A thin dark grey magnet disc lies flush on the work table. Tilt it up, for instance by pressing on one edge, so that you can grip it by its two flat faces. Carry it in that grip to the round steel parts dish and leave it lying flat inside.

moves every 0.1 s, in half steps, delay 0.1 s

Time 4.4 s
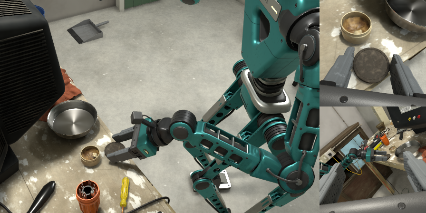C544 R472616495500507400408539502094e541638555 L480677387420559509511501599058e594661363

L501496503477520487500
L497496501470526484500
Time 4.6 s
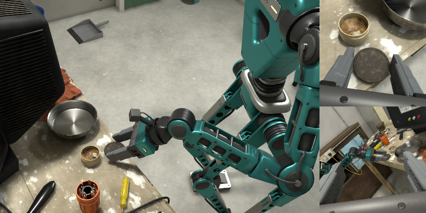C544 R472616495500507400408539502094e541638555 L480676387422562509516506599058e591659360

L495494502465532484500
L496494500462534481500
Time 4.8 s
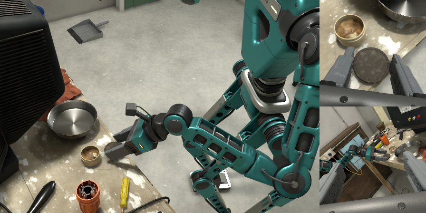C544 R472616495500507400408539502094e541638555 L480676387427568509526516595058e587656356

L494494500459536479500
L491492501457538478500
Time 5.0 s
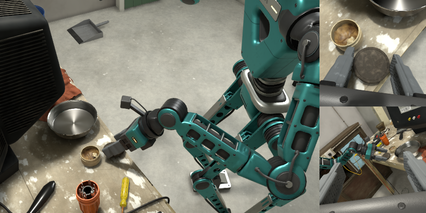C544 R472616495500507400408539502094e541638555 L480675388434574508540526588058e581652353

L492492499459540479500
L492492499459540479500
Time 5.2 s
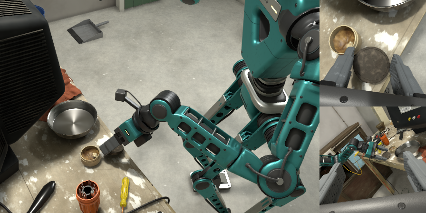C544 R472616495500507400408539502094e541638555 L479675388441581504555536575058e574648351

L492494499457538478500
L492494499457538478500
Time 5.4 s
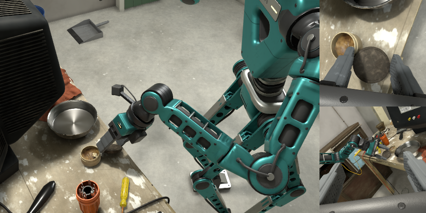C544 R472616495500507400408539502094e541638555 L478674387448586499569542559058e567644351

L494496500459538479500
L496498499459538479500
